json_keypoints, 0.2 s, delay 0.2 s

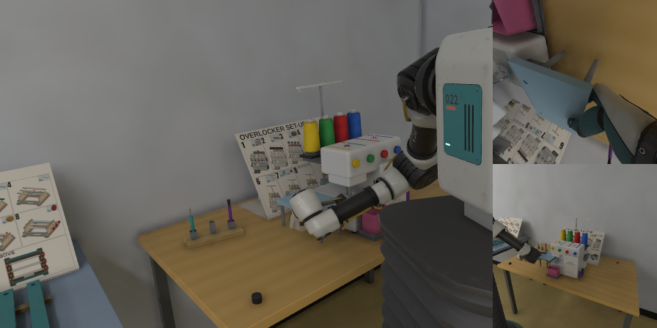R 207 -618 825, 0 -100 7, -9 -7 -99, 9, tips 14 35 124, 21 60 126, 6 59 125, -10 43 56, -22 42 51. Base. Camera 405 499 1277, -3 -97 -25, -99 6 -10
{"arm": {"points": [207.1, -498.0, 817.1, 208.3, -616.8, 839.7, 205.6, -618.7, 810.7], "thumb": [13.9, 35.0, 123.8], "index": [21.5, 59.7, 125.7], "middle": [6.3, 58.5, 124.6], "ring": [-10.0, 43.2, 55.7], "little": [-21.9, 41.9, 50.7]}, "base": [0.0, 0.0, 0.000]}

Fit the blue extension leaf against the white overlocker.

{"arm": {"points": [207.1, -497.7, 807.9, 208.3, -616.7, 826.1, 206.4, -618.1, 806.2], "thumb": [13.5, 64.1, 110.7], "index": [20.1, 39.7, 117.6], "middle": [5.2, 45.4, 117.8], "ring": [-10.2, 43.5, 55.5], "little": [-21.2, 41.1, 51.6]}}
